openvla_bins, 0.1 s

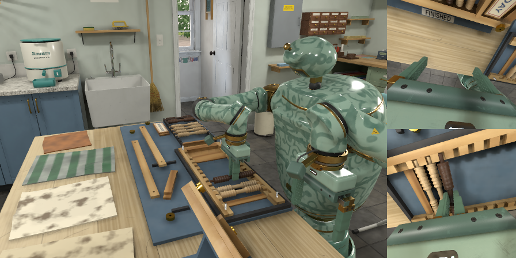R 133 152 936, 1 93 37, -33 -35 88, 11. L 250 177 581, 1 93 37, -33 -35 88, 110. Base. Camera 1420, -1 -93 -37

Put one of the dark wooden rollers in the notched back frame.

127 130 129 128 128 128 1 128 128 128 128 128 128 255 128 128 128
